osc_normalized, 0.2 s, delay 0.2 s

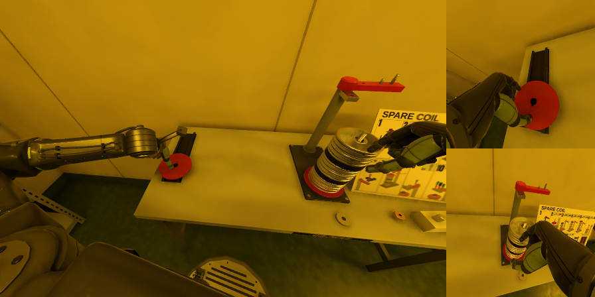R 393 -221 276, 17 35 -92, 96 -29 7, 29, tips 15 16 124, 15 77 126, 6 43 74, -10 41 66, -22 40 59. L 396 340 72, 9 -9 -99, -72 -70 0, 42, tips 15 -8 125, 15 -86 125, 6 -43 74, -10 -40 64, -22 -39 59. Base. Head 17 45. Camera 98 24 516, 67 21 -71, 30 -95 0

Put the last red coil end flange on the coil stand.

[-0.002, 0.308, -0.002, 0.009, 0.017, 0.058, 0.40, 0.000, 0.000, 0.000, 0.000, 0.000, 0.000, 0.000, 0.000, 0.000, 0.000, 0.000, 0.000, 0.000, 0.000, 0.000, 0.005, 0.096, 0.031, -0.072, -0.046, -0.207, 0.12, 0.000, 0.000, 0.000, 0.000, 0.000, 0.000, 0.000, 0.000, 0.000, 0.000, 0.000, 0.000, 0.000, 0.000, 0.000, 0.000, 0.000, 0.000, 0.000, 0.000]
